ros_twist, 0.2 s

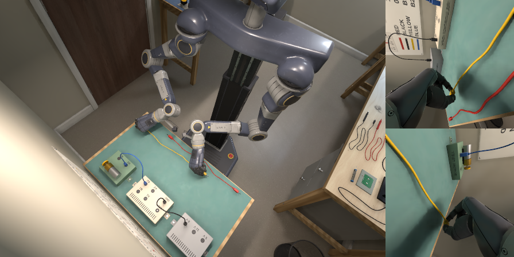R 352 -322 836, -8 -69 -72, 99 -12 0, 2, tips 15 33 124, 16 55 126, 6 44 67, -10 40 60, -21 39 55. L 371 103 836, -1 69 -73, -100 -1 0, 0, tips 14 -37 125, 16 -60 126, 7 -44 68, -10 -40 60, -21 -39 55. Base. Camera 704 167 1819, -45 -22 -87, -56 82 8

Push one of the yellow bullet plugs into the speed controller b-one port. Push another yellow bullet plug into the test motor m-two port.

right_twist: {linear: {x: 0.022, y: -0.013, z: 0.138}, angular: {x: 0.46, y: -0.12, z: -0.50}}
right_gripper: {position: 0.000}
right_thumb: {thumb_x: 0.000, thumb_y: 0.000, thumb_z: 0.000}
right_index: {index_x: 0.000, index_y: 0.009, index_z: 0.000}
right_middle: {middle_x: 0.000, middle_y: 0.000, middle_z: 0.000}
right_ring: {ring_x: 0.000, ring_y: 0.005, ring_z: -0.002}
right_little: {little_x: 0.000, little_y: 0.008, little_z: -0.006}
left_twist: {linear: {x: 0.022, y: -0.012, z: 0.141}, angular: {x: -0.48, y: -0.05, z: 0.50}}
left_gripper: {position: 0.000}
left_thumb: {thumb_x: 0.000, thumb_y: 0.000, thumb_z: 0.000}
left_index: {index_x: 0.000, index_y: 0.000, index_z: 0.000}
left_middle: {middle_x: 0.000, middle_y: 0.000, middle_z: 0.000}
left_ring: {ring_x: 0.005, ring_y: -0.005, ring_z: -0.002}
left_little: {little_x: 0.001, little_y: -0.005, little_z: -0.006}
cmd_vel: {linear: {x: 0.000, y: 0.000}, angular: {z: 0.00}}
